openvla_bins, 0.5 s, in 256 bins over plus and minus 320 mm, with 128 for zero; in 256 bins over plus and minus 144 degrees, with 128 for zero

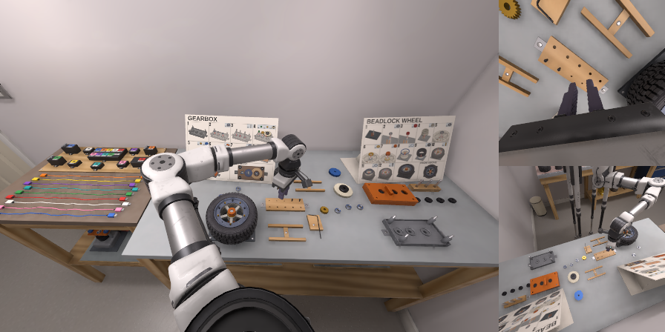R 133 110 697, 0 75 66, -65 50 -57, 18. Base. Head 0 42. Camera 627, 0 -74 -67

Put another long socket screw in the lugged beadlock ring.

144 135 144 128 136 135 41 128 128 128 128 128
